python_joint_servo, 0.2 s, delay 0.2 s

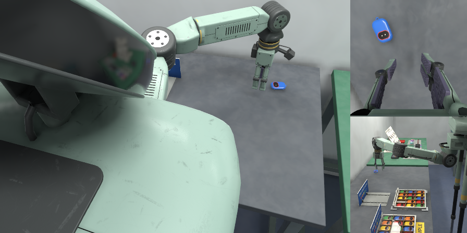R joints -18 105 96 75 74 88 40, 798 -205 74, -1 0 -100, -100 9 1, 52. Torso joints 618. Base. Camera 28 -193 736, 60 27 -75, 31 -95 -9
arm.servo_j([-0.310, 1.825, 1.682, 1.301, 1.285, 1.540, 0.690])
arm.gripper.move(0.052)
torso.move(0.618)
base.move(0.000, 0.000, 0.000)

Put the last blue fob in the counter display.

arm.servo_j([-0.035, 1.745, 1.758, 0.894, 1.323, 1.534, 0.565])
